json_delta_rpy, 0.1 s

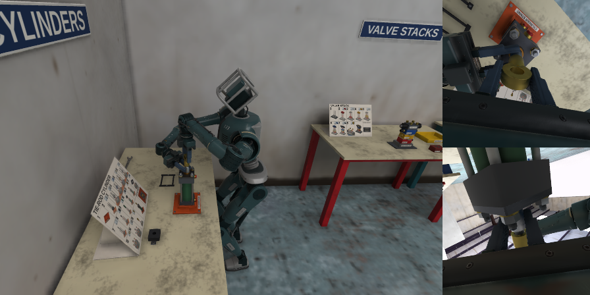R 360 269 236, -66 74 -16, -75 -67 0, 24. L 355 271 301, 0 0 -100, -39 92 0, 41. Base. Camera 358 1361 967, -14 -86 -48, -99 13 5

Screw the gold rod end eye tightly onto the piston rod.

{"right": {"grip": 0.15}, "left": {"position": {"x": 0.1, "y": 0.6, "z": -0.1}, "rotation": {"roll": -0.1, "pitch": 0.1, "yaw": -12.4}, "grip": 0.33}}
